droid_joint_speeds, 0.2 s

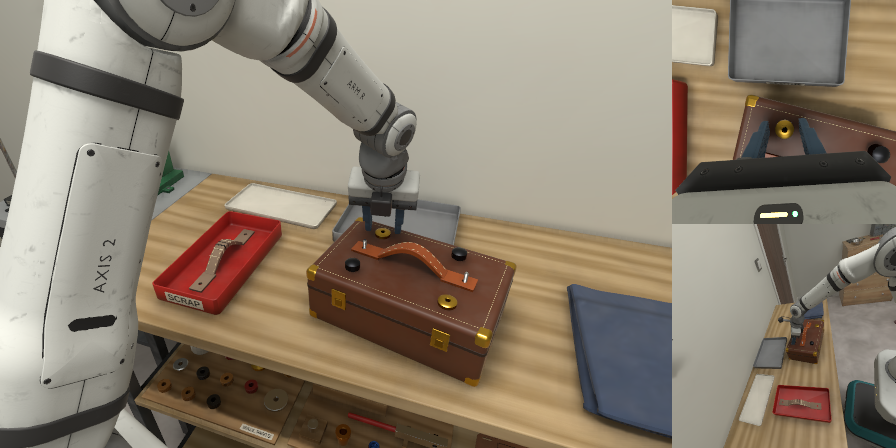R joints 3 23 106 14 35 -36, 624 -2 932, 29 12 -95, 39 -92 0, 42. Torso joints 423. Camera 58 -292 1355, 68 48 -56, 56 -83 -1

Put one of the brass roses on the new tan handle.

[0.00, 0.01, 0.03, 0.01, -0.05, -0.01, 0.62, 0.000]
